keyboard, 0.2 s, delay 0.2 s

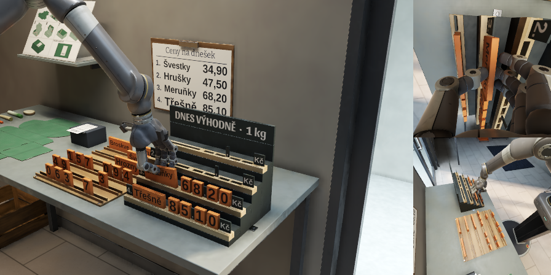R -158 537 1182, 16 98 15, 56 -21 80, 8, tips 0 0 170, 30 39 178, 0 31 179, -30 37 178. Camera 1517, 0 34 94, 100 0 0

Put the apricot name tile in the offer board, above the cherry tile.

> f4 s1 x8
